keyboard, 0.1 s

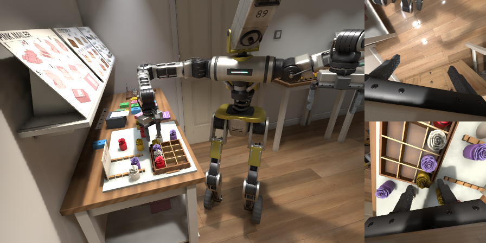R -174 489 801, 0 100 0, -71 0 -70, 54. L 480 294 597, 0 100 0, 92 0 -38, 110. Base. Camera 597, -3 46 89, 100 7 0

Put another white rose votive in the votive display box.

R> a7 r1 s19 q1 x1
